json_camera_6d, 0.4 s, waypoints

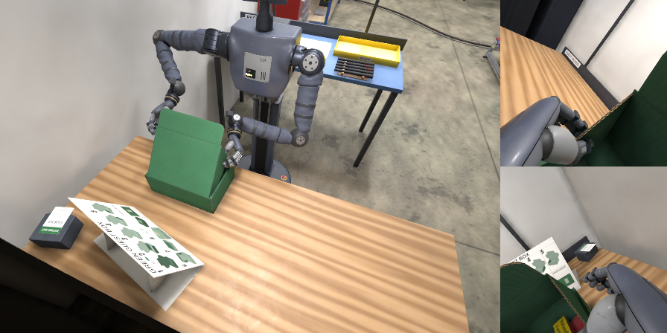R -381 -171 1099, 31 93 -22, -94 25 -24, 90, tips 15 -6 124, 21 100 126, 4 99 125, -13 100 122, -27 96 106. L -111 -18 1042, -62 74 -25, -77 -50 40, 0, tips 16 -41 124, 20 -56 125, 4 -54 125, -13 -51 122, -27 -50 109. Base. Camera 962, 2 -65 -76
{"right": {"position": [-0.381, -0.171, 1.099], "rotation": [0.170, -0.281, -0.945, -0.936, 0.253, -0.243], "gripper": 0.090, "thumb": [0.015, -0.006, 0.124], "index": [0.021, 0.100, 0.126], "middle": [0.004, 0.099, 0.125], "ring": [-0.013, 0.100, 0.122], "little": [-0.027, 0.096, 0.106]}, "left": {"position": [-0.111, -0.018, 1.042], "rotation": [-0.175, -0.444, -0.879, -0.767, -0.498, 0.405], "gripper": 0.000, "thumb": [0.016, -0.041, 0.124], "index": [0.020, -0.056, 0.125], "middle": [0.004, -0.054, 0.125], "ring": [-0.013, -0.051, 0.122], "little": [-0.027, -0.050, 0.109]}, "base": [0.000, 0.000, 0.000]}

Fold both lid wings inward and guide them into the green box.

{"right": {"position": [-0.394, -0.194, 1.075], "rotation": [0.286, -0.230, -0.930, -0.851, 0.386, -0.357], "gripper": 0.090, "thumb": [0.015, -0.005, 0.124], "index": [0.021, 0.100, 0.126], "middle": [0.004, 0.099, 0.125], "ring": [-0.013, 0.100, 0.121], "little": [-0.028, 0.099, 0.105]}, "left": {"position": [-0.113, -0.017, 1.042], "rotation": [-0.170, -0.435, -0.884, -0.767, -0.505, 0.396], "gripper": 0.000, "thumb": [0.016, -0.055, 0.119], "index": [0.020, -0.042, 0.120], "middle": [0.004, -0.047, 0.121], "ring": [-0.012, -0.050, 0.120], "little": [-0.027, -0.050, 0.109]}, "base": [0.000, 0.000, 0.000]}
